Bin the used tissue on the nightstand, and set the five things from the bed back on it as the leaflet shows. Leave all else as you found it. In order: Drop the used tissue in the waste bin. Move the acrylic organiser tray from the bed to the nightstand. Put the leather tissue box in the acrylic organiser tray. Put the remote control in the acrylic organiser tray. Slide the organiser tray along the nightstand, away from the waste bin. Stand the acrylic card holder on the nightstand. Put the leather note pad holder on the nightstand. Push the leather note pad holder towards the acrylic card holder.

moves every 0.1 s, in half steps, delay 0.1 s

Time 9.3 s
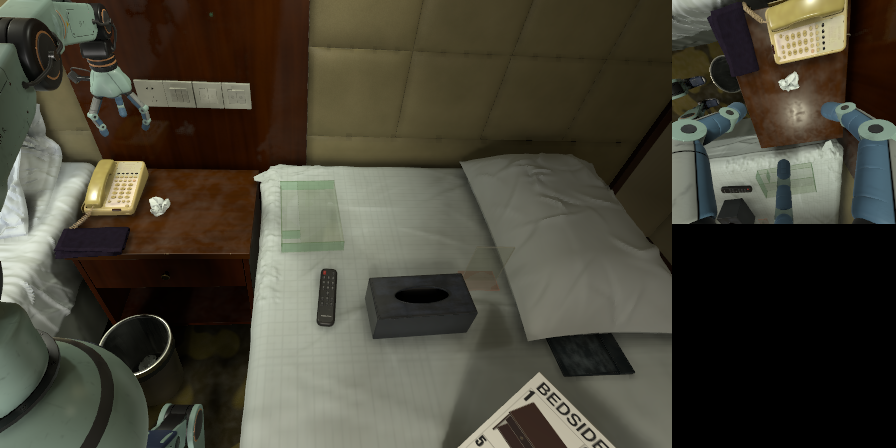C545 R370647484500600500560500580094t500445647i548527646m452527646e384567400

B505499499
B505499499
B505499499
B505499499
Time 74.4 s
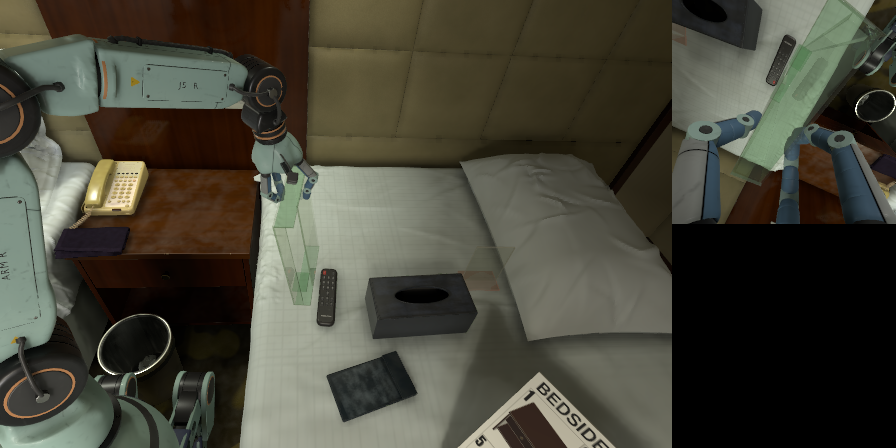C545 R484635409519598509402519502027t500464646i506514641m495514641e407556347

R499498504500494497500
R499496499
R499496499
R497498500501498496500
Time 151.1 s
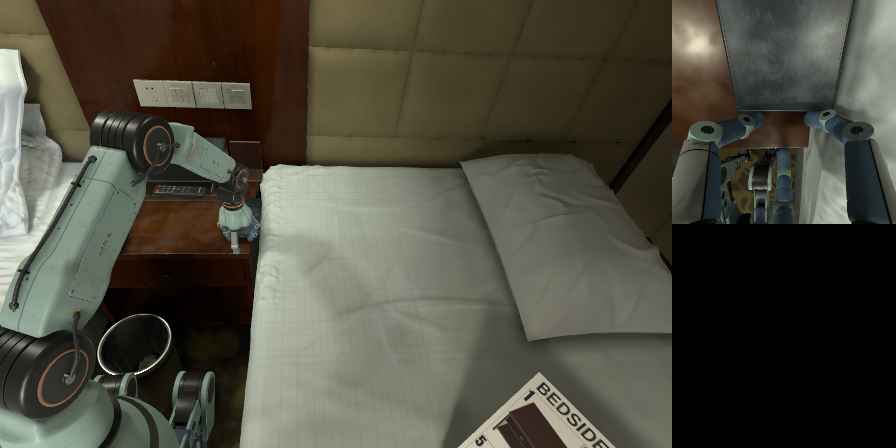C545 R442725457499600500588500453053t500466646i530518647m470517647e419603397

R497502554
R495500552
R495500552
R497500554
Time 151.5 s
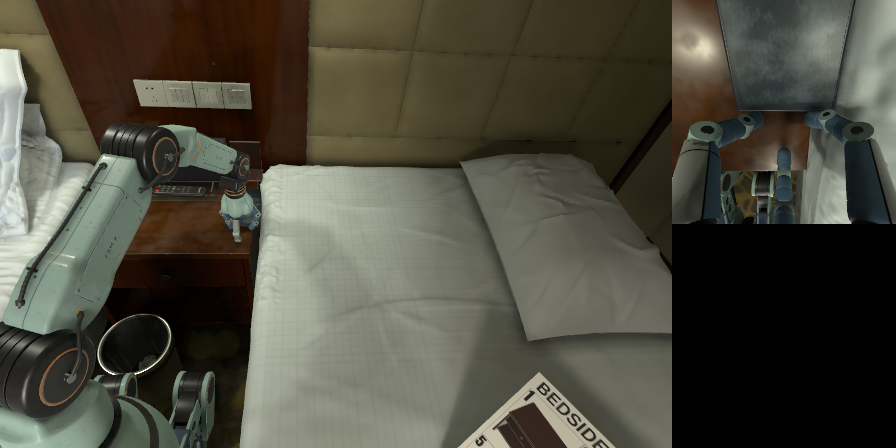C545 R441725468499600499588500453053t500466646i530518647m470517647e419612402

R497502551
R497502531
R499500510
hold
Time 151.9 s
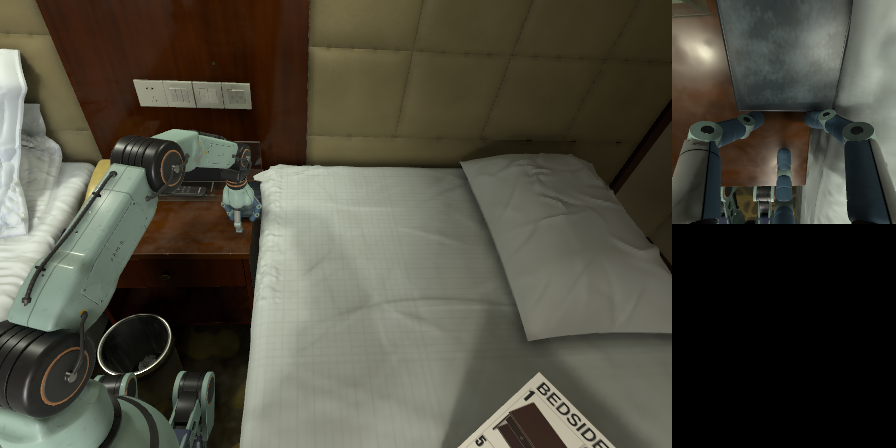C545 R440726475499600499588500453053t500466646i530518647m470517647e419619404

hold
hold
hold
hold
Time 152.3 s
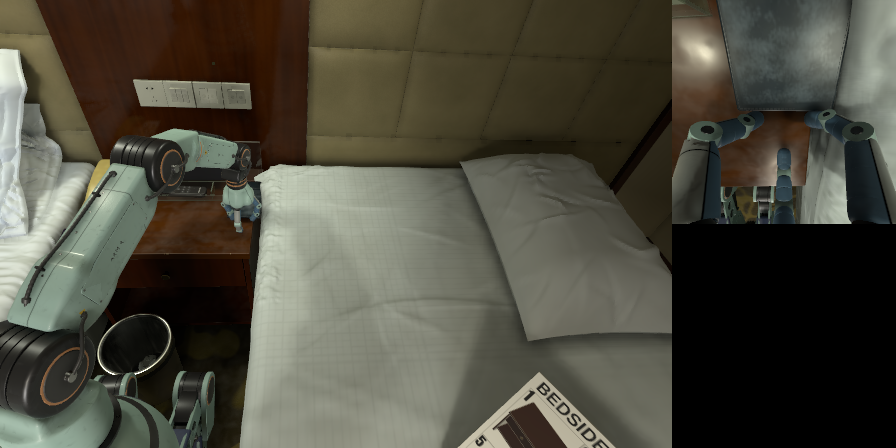C545 R440725475499600500588500453053t500466646i530518647m470517647e419618404

hold
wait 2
R500486492501500499500
R503468480
R512444466
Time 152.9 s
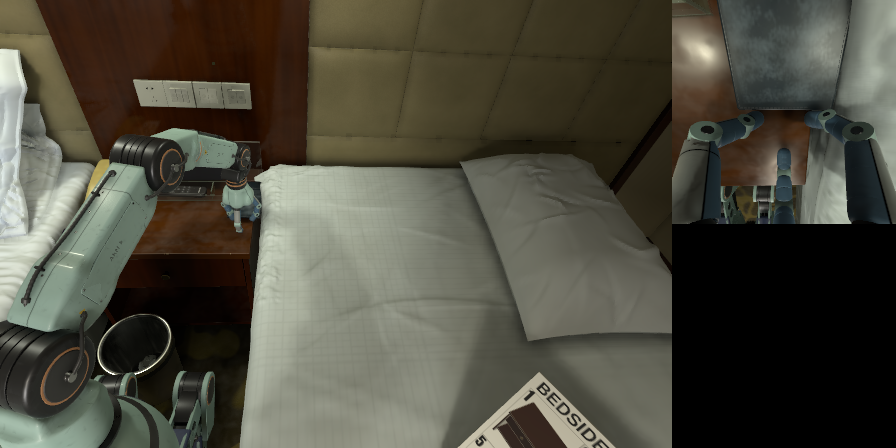C545 R440723474500600500588500453053t500466646i530518647m470517647e419613402

R520428455
R527422445
R532422438
R532422435
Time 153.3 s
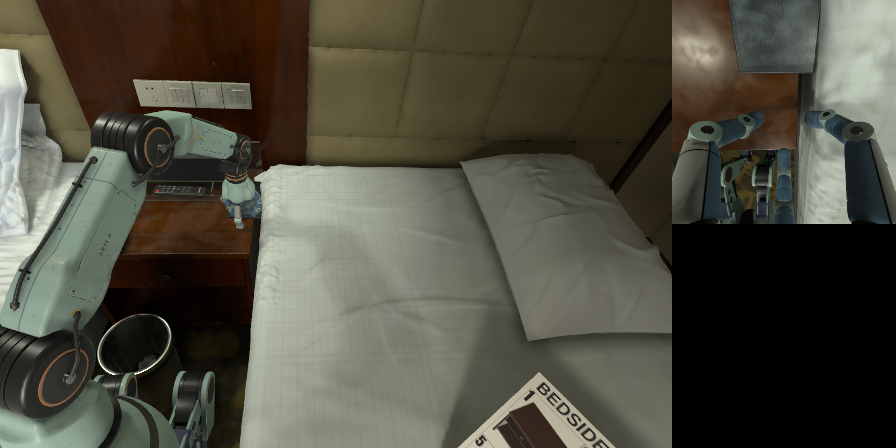C545 R445708464500600501588501453053t500465646i530518647m470517647e419595393

R533420434
R534422435
R530428439
R519456462
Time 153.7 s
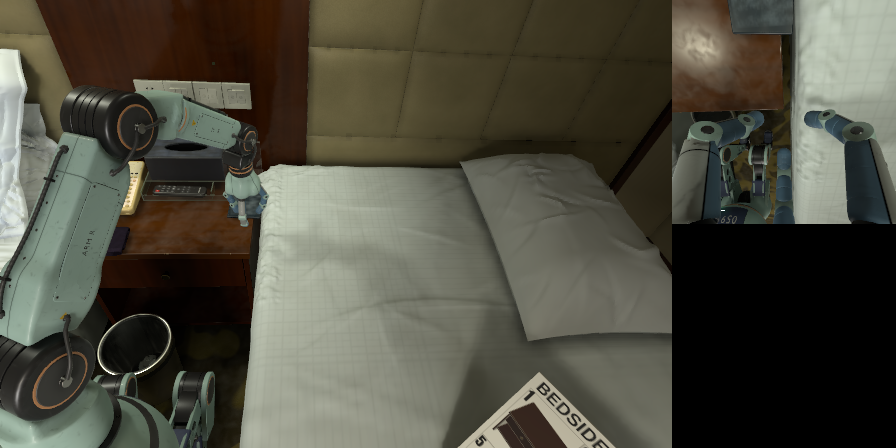C545 R452691449500600501588501453053t500465646i530518647m470517647e419580381

R506486489
hold
R500500500
hold
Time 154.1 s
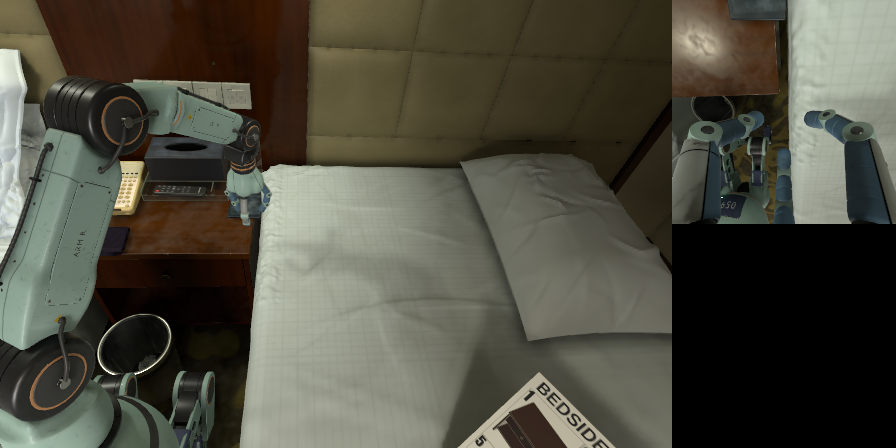C545 R454687446500600500588500453053t500465646i530518647m470517647e419579380

hold
hold
hold
hold
